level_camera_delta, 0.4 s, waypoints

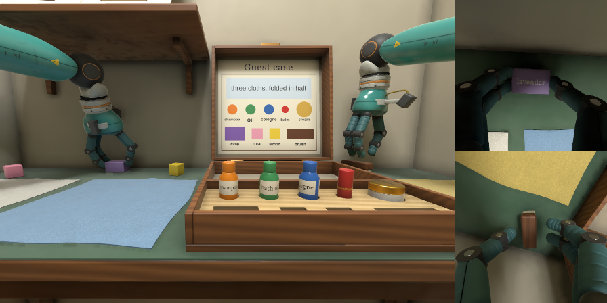R 350 53 471, -1 100 5, -92 0 -38, 42, tips 0 -30 146, 12 29 147, -12 29 147. L -310 89 515, 1 92 38, 100 -1 0, 47, tips 0 32 145, 12 -32 146, -12 -32 146. Base. Head 0 7. Camera 120, 0 12 99, 100 0 0

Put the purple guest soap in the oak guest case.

R499514519500501499501t500500500i500500500m500500500 L500500500500500500485t500485496i500512498m500512498 E500500
